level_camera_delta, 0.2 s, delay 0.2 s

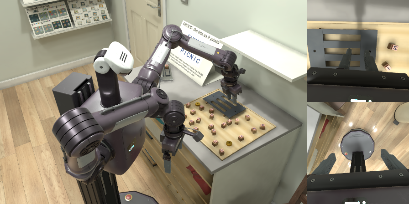R 40 774 662, 0 100 0, -39 0 -92, 110. L 387 926 1186, 21 97 13, 49 1 -87, 30. Base. Camera 1004, -3 62 79, 100 4 0

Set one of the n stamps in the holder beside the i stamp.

R500500500500500500500 L557515423498522502500 B500500500
